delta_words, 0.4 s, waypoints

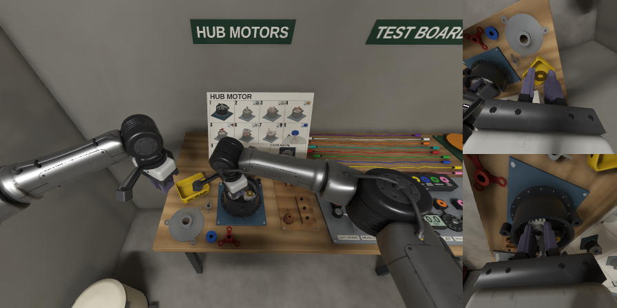R 11 503 327, 13 99 7, -49 0 87, 17. L -190 426 297, 0 100 0, -86 0 51, 19. Base. Head 0 46. Camera 610, 0 72 70, 100 0 0

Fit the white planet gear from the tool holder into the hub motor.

R down 4 cw 1 close 17 L right 0 close 19 B500500500
